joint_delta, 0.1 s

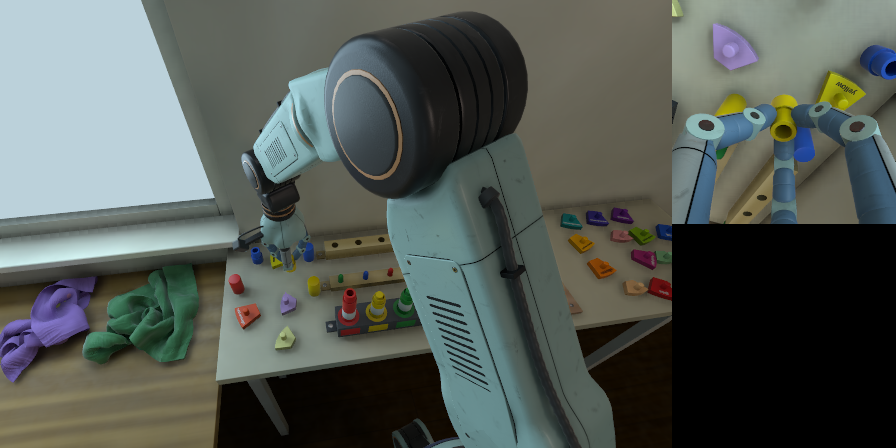R joints -7 24 102 -2 45 28, 470 63 79, 0 0 -100, 94 -33 0, 15, tips 0 -16 146, 13 8 146, -14 8 146. Torso joints 234. Base. Camera 45 173 661, 59 -32 -74, -47 -88 0

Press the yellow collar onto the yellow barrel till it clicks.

R519429555504518479485t500515492i481488487m520489488 B500500500
